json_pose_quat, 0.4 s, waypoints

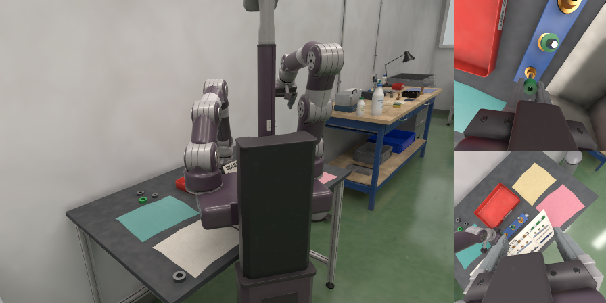R 350 -190 468, 54 0 -84, 0 -100 -1, 94. L 401 48 92, 0 0 -100, -64 -77 0, 26. Base. Camera -941 287 761, 92 -17 -34, -20 -98 -4
{"right": {"position": [0.350, -0.190, 0.468], "rotation": [0.003, -0.960, 0.001, -0.280], "gripper": 0.094}, "left": {"position": [0.401, 0.048, 0.092], "rotation": [0.001, -0.940, 0.342, -0.001], "gripper": 0.026}, "base": [0.000, 0.000, 0.000]}

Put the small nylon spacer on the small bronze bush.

{"right": {"rotation": [0.002, -0.960, 0.001, -0.280]}, "left": {"position": [0.400, 0.048, 0.068], "gripper": 0.021}}
